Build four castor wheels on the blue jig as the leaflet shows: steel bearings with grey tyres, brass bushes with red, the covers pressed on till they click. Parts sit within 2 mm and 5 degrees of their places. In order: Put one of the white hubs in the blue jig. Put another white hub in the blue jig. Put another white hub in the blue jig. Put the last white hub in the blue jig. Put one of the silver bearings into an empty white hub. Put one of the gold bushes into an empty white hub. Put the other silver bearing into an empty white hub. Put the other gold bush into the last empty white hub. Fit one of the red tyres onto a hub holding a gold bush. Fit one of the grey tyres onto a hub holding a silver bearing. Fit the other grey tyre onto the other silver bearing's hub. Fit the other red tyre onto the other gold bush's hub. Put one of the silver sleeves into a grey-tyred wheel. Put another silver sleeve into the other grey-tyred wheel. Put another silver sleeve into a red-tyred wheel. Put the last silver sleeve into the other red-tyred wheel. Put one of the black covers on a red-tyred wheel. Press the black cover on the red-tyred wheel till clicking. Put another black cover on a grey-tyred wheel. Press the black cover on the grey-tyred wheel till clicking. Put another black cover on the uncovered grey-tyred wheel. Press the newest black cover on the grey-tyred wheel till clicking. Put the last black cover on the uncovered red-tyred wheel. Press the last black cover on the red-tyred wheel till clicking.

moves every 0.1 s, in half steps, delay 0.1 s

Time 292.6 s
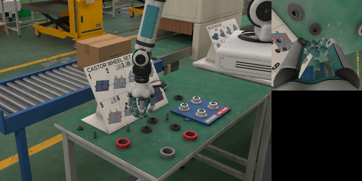C522 R509653566500600500444500417019t500483646i516495647m510514647r489515646l482495646e537493559

R600498549
R599498550
R600498549
R600498549
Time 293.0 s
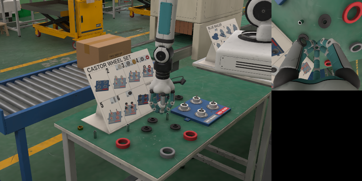C522 R531653576500600500444500417019t500483646i516495647m510514647r490515646l483494646e542489570

R599498550
R597498552
R599498550
R598500547i491503495m495492496r504493497
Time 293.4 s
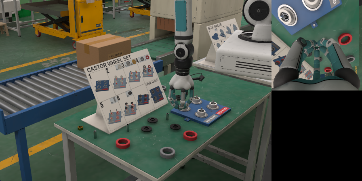C522 R553653587500600500444499417019t500483646i516495647m510514647r490515646l483494646e551488586

R594502546
R585506544
R570510534
R548514524
